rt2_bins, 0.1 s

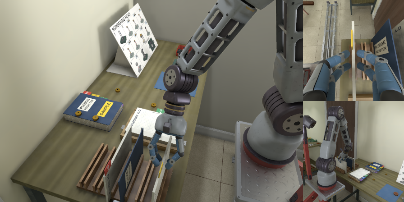R 598 205 153, 0 54 -84, 100 -2 -1, 16, tips 18 -16 146, 18 16 147, -18 16 146, -18 -15 146. Base. Camera 548 630 747, 18 -74 -65, -96 -27 5

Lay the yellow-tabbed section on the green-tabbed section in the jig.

0 128 128 128 128 128 128 238 128 130 128 128 126 128 128 126 128 128 130 128 128 128 128
